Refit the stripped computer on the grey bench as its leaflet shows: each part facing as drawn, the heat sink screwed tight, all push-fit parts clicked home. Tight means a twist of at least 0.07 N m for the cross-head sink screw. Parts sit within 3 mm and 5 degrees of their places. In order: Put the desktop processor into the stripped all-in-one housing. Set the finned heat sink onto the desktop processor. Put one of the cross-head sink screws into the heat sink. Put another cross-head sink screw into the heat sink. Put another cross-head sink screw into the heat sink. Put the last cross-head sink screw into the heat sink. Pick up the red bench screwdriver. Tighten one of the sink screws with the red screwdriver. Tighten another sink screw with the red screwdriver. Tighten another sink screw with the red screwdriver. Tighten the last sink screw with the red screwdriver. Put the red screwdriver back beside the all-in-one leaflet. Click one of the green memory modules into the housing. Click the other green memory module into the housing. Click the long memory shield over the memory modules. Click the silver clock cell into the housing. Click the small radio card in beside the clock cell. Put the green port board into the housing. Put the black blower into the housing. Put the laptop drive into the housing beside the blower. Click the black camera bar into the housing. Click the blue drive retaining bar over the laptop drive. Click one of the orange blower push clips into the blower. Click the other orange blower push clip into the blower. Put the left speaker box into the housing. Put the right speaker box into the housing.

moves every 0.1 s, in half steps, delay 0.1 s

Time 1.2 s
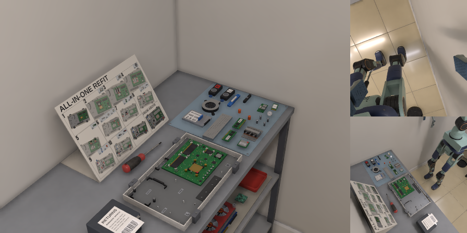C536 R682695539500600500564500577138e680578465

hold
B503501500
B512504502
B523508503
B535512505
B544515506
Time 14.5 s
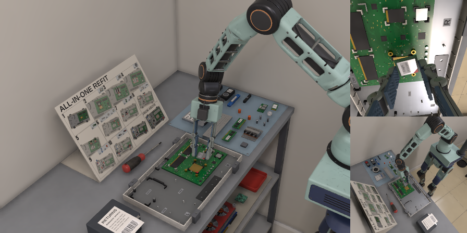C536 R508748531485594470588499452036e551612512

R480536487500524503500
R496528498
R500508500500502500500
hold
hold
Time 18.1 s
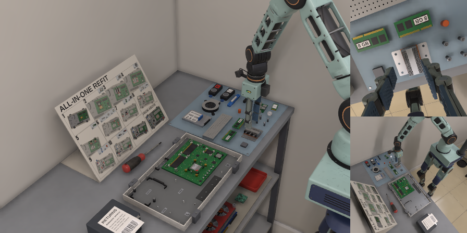C536 R561750578500600500557500582047e578607534

hold
hold
R500500500
R500510500
R500528500
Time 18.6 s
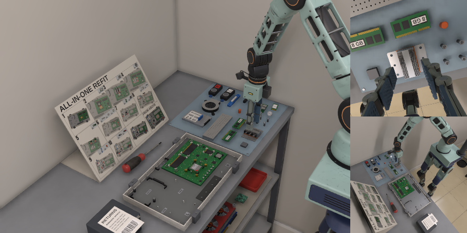C536 R562751578500600500557500582047e578607535

R500540500
R500538500
R500526500
hold
hold
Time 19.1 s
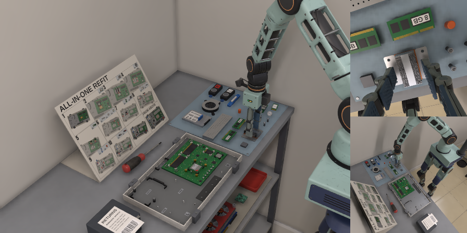C536 R562759578500600500557500582047e576613539

hold
R500500500
R500500500500500500473
hold
hold
hold
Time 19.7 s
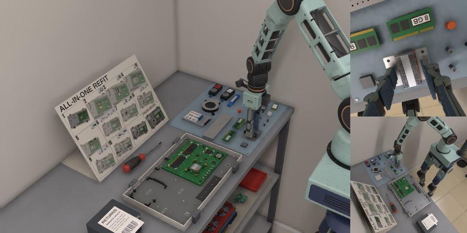C536 R562759578500600500557500582034e576612539

hold
hold
R500484500
R500452500
R488432491
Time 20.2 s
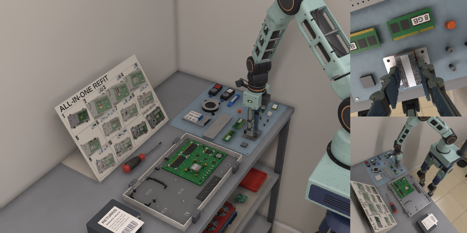C536 R562756578500600500557500582031e578609536

R469430473
R449448456
R434476443
R423496433e454494450
R422500431e452500451
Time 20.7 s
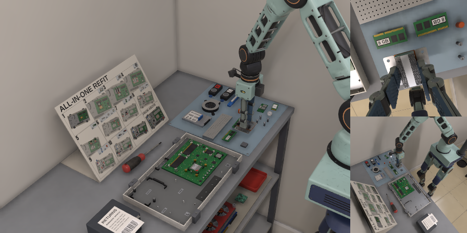C536 R550744568500600500557500582031e572602522

R419500431e458500454
R421500432
R421500432
R423500433
R423500433
